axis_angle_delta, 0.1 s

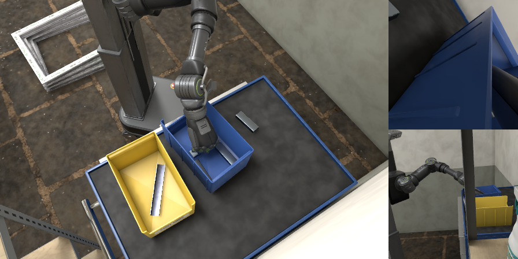R 401 -525 21, -15 -10 -98, 72 -70 -4, 12, tips 16 29 113, 19 66 113, 7 50 61, -12 48 55, -26 46 51. Camera 473 -899 908, -12 43 -90, 97 24 -1

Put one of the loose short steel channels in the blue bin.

position: 0.0 0.0 0.0; gripper: 1.2; thumb: 0.0 -0.1 0.0; index: 0.0 0.1 0.0; middle: 0.0 0.0 0.0; ring: 0.0 -0.1 0.0; little: 0.0 0.0 0.0
